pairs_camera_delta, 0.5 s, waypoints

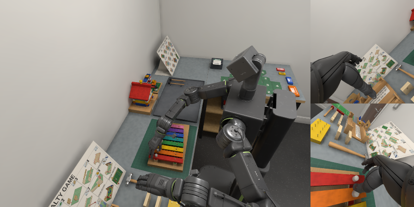R 7 296 1121, 7 75 65, -73 48 -48, 50, tips 13 12 105, 20 87 105, 5 62 105, -8 34 56, -18 32 50. L -9 301 671, -25 62 75, 86 50 -13, 81, tips 13 10 103, 18 -89 104, 3 -90 105, -11 -90 102, -24 -88 86. Base. Camera 1845, -7 -75 -66

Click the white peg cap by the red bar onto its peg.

R: position x=+0 y=+0 z=+0 grip=-9 thumb thumb_x=+0 thumb_y=+5 thumb_z=+0 index index_x=+0 index_y=+0 index_z=+0 middle middle_x=+0 middle_y=-9 middle_z=+0 ring ring_x=+0 ring_y=+1 ring_z=+0 little little_x=+0 little_y=+0 little_z=+0 | L: position x=+0 y=+0 z=+0 rotation rx=+0.0 ry=+0.2 rz=+0.2 | base forward=+0 left=+0 turn_left=+0.0
